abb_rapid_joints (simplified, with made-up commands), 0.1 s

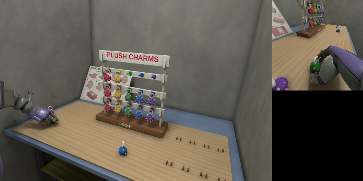R joints -51 68 131 -51 -78 158, 555 355 32, 57 11 -82, 18 -98 0, 51, tips 15 14 122, 24 81 123, 6 81 123, -8 31 78, -18 33 70. Torso joints 695. Base. Camera 16 -500 515, 84 46 -30, 49 -87 4
MoveAbsJ [-50.8,68.3,130.8,-50.5,-78.0,158.0], v10, fine, tool0;
g_MoveTo 51.3;
Set_thumb [14.8,14.4,121.7];
Set_index [23.9,80.8,122.5];
Set_middle [6.0,80.6,122.7];
Set_ring [-8.4,31.5,77.7];
Set_little [-18.4,32.6,70.1];
Set_torso [694.6];
Set_base [0.0,0.0,0.0];

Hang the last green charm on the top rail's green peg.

MoveAbsJ [-50.7,68.3,130.8,-50.4,-78.0,157.9], v10, fine, tool0;
g_MoveTo 48.1;
Set_thumb [14.8,16.4,121.7];
Set_index [23.8,75.8,122.5];
Set_middle [6.0,77.6,122.7];
Set_ring [-8.3,30.8,76.9];
Set_little [-18.1,32.6,70.2];
Set_base [-0.1,-0.2,0.0];
